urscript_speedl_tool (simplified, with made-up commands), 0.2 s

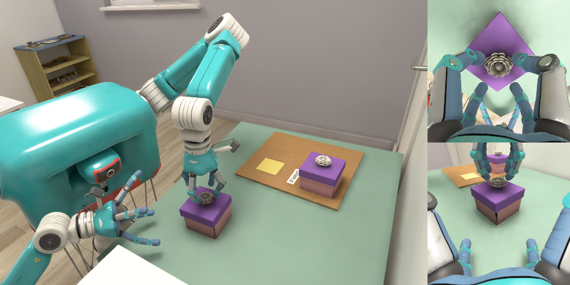R -202 492 501, 95 10 30, 15 70 -70, 126, tips 0 -97 107, 98 0 107, 0 73 123, -73 0 123. L -69 476 546, 0 100 1, 88 0 -47, 49, tips 0 31 123, 31 0 123, 0 -31 123, -31 0 123. Base. Camera 589, -5 53 85, 100 10 0

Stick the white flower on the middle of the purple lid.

right: speedl(in_tool([0.000, 0.000, 0.000, 0.00, 0.00, 0.00]), a=5)
right: rq_move(0)
right: set_thumb([0.000, 0.000, 0.000])
right: set_index([0.000, 0.000, 0.000])
right: set_middle([0.000, 0.000, 0.000])
right: set_ring([0.000, 0.000, 0.000])
left: speedl(in_tool([0.062, 0.059, -0.046, 0.00, 0.00, 0.00]), a=5)
left: rq_move(90)
left: set_thumb([0.000, 0.083, 0.000])
left: set_index([0.083, 0.000, 0.000])
left: set_middle([0.000, -0.083, 0.000])
left: set_ring([-0.087, 0.000, 0.000])
set_base([0.000, 0.000, 0.00])
